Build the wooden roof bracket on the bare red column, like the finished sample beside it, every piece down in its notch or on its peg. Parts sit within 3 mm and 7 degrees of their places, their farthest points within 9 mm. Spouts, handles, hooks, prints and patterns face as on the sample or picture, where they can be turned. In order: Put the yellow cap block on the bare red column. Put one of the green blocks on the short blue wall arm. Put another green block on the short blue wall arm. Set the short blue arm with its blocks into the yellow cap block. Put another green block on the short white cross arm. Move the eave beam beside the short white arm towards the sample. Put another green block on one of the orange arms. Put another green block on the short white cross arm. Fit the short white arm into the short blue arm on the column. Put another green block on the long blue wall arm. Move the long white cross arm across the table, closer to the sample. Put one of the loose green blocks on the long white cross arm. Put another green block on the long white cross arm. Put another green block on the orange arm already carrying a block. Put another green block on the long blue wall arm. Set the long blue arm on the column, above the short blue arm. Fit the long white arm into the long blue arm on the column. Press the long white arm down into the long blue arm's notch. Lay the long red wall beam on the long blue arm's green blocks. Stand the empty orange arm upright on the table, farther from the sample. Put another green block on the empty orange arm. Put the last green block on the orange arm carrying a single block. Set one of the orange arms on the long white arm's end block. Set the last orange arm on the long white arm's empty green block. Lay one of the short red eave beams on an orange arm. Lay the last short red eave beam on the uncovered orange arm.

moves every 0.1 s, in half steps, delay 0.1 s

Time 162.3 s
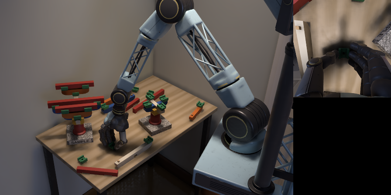C535 R467805591485599494426493567027t500481676i530532678m500531679r470532678e531634590

Rt500513496m500482495
Rt500512496
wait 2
R501486498
R502472496500498500500
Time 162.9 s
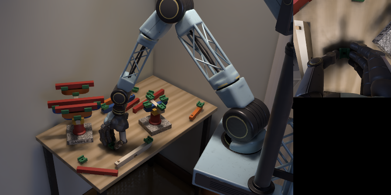C535 R467805591485599494426493567027t500481677i530532678m500532679r470532678e532634590

R501466489500486500500
R503470481500472500500
R505472473500456500500
R508474468500444500500
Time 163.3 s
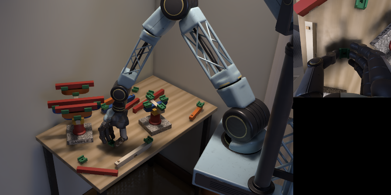C535 R468798588486599493417492556027t500481677i530532678m500532679r470532678e537630591

R507478465498438499500
R505480464498436499500
R505482464498436499500e521510534
R505484464498436499500e516512533
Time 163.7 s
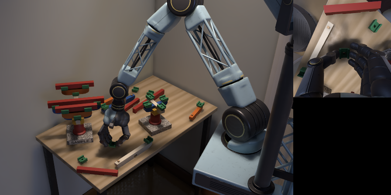C535 R469793580491599487401492513027t500481677i530532678m500532679r470532678e543631597

R504486466498438499500e514514530
R505486464500438500500e508516527
R505488464500436500500e505516525
R505490469498436499500
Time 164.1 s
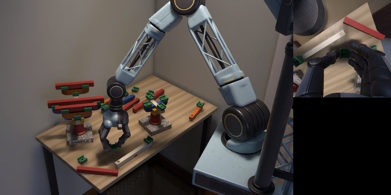C535 R471790572498599485406493466027t500481677i530532678m500532679r470532678e545633602

R503496472498442499500
R503502477500452500500
R503510481500468500500
R502518488498482499500
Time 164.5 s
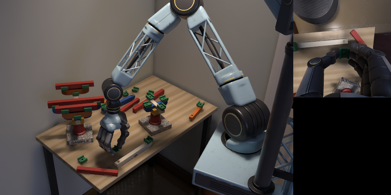C535 R472790567504599485427493432027t500481677i530532678m500532679r470532678e543637605

R500516496
R500510500500498500500
hold
R500502500
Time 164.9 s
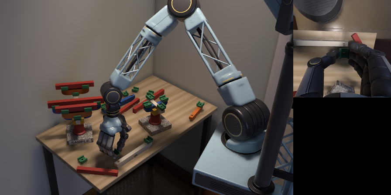C535 R472793566505599485430493429027t500481677i530532678m500532679r470532678e541639606

hold
hold
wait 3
R511504488501502503500
R523508478499502506500
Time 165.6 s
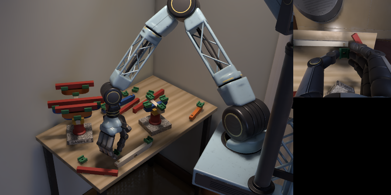C535 R472793565504599485430492429027t500481677i530532678m500532679r470532678e541638605

R524510476499502506500
R516510486
R506510492501500503500
R502508496
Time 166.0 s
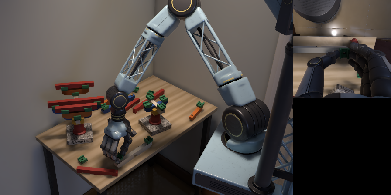C535 R476796562501599485430490430027t500481677i530532678m500532679r470532678e541636603

R502510501500500500500
R502512501
R500514500
R502514501
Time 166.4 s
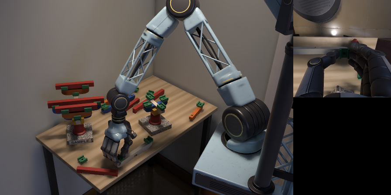C535 R476798562500599485430490430027t500482676i530532678m500532679r470532678e540638603

R501514503
R501510503
R502510501
hold
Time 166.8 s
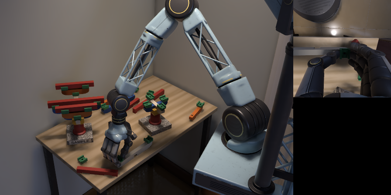C535 R476799562500599485430489430027t500483676i530532678m500533679r470532678e539638603

R502504501
R502498501
hold
hold
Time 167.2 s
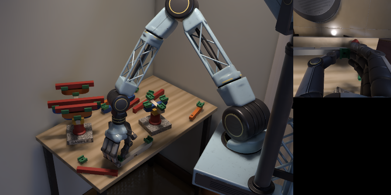C535 R476799562500599485430489430027t500482676i530532678m500533679r470532678e539638603

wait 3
Rt500489499m500509500
Rt500491498
Rt500492497m500510500
Rt500494500m500507500
